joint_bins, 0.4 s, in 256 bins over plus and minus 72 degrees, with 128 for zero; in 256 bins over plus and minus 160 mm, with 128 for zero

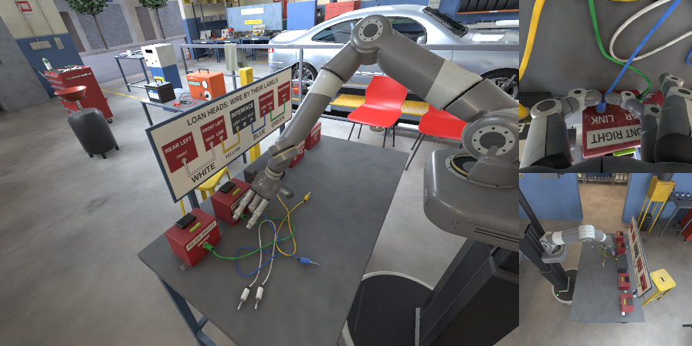R joints 25 59 43 107 -103 27 -11, 672 136 39, 38 18 -91, -2 98 19, 3, tips 0 -18 158, 30 98 175, 0 8 161, -30 98 175. Torso joints 866. Base. Camera 286 685 679, 44 -69 -58, -87 -49 -8

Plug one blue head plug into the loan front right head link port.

128 126 129 129 128 128 129 37 128 118 131 128 143 118 128 148 132 128 143 118 128 128 128 128
